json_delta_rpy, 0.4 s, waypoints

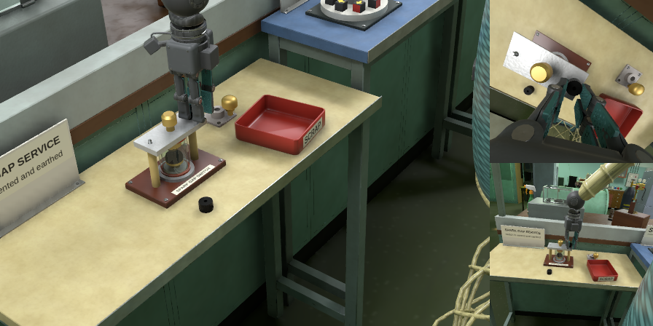R 691 55 134, 1 0 -100, -2 -100 0, 24. Base. Camera 11 1174 918, 38 -72 -58, -90 -43 -6

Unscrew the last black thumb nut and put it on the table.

{"arm": {"position": {"x": 6.4, "y": -11.9, "z": -0.1}, "rotation": {"roll": 0.0, "pitch": 0.0, "yaw": 51.7}, "grip": 0.00}, "base": {"forward": 0.6, "left": 0.0, "turn_left": 0.0}}
